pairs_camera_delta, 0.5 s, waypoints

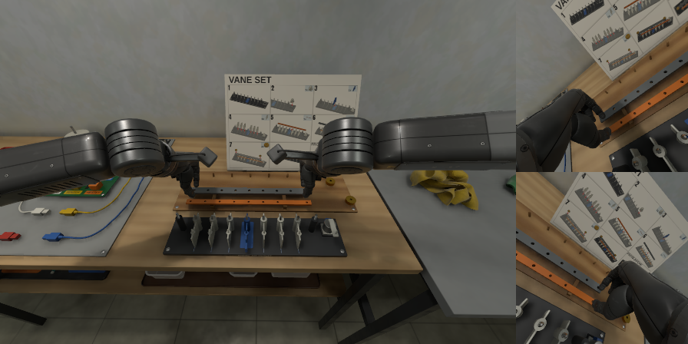R 119 40 499, 1 75 67, 1 -67 75, 10, tips 15 29 125, 15 65 125, 6 43 75, -10 40 66, -22 39 59. L -164 41 503, 0 74 67, -5 67 -74, 10, tips 14 -29 124, 15 -64 126, 6 -43 75, -10 -40 66, -21 -39 60. Base. Head 0 32. Camera 1265, 0 -74 -67

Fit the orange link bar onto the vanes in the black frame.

R: position x=-3 y=+32 z=+30 rotation rx=+0.2 ry=-0.5 rz=+0.5 grip=+1 thumb thumb_x=+0 thumb_y=+0 thumb_z=+0 index index_x=+0 index_y=+0 index_z=+0 middle middle_x=+0 middle_y=+0 middle_z=+0 ring ring_x=+0 ring_y=+0 ring_z=+0 little little_x=+0 little_y=+0 little_z=+0 | L: position x=-1 y=+29 z=+30 rotation rx=-0.3 ry=-1.5 rz=-1.3 grip=-1 thumb thumb_x=+0 thumb_y=+0 thumb_z=+0 index index_x=+0 index_y=+0 index_z=-1 middle middle_x=+0 middle_y=+0 middle_z=+0 ring ring_x=+0 ring_y=+0 ring_z=-1 little little_x=+0 little_y=+0 little_z=+0 | base forward=+0 left=+0 turn_left=+0.0
